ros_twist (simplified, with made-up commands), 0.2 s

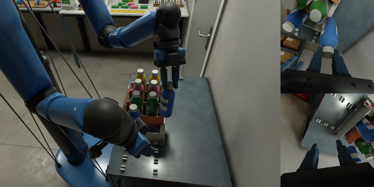R 417 -300 1053, 32 29 -90, -67 75 0, 46. L 486 -98 1113, 11 -38 -92, 96 29 0, 28. Base. Camera 442 -555 1517, -9 71 -70, 99 12 -2

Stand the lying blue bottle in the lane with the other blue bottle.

right_twist: {linear: {x: 0.000, y: 0.000, z: 0.000}, angular: {x: 0.00, y: 0.00, z: 0.00}}
right_gripper: {position: 0.046}
left_twist: {linear: {x: -0.098, y: -0.114, z: -0.002}, angular: {x: 0.01, y: 0.00, z: -0.73}}
left_gripper: {position: 0.018}
cmd_vel: {linear: {x: 0.000, y: 0.000}, angular: {z: 0.00}}
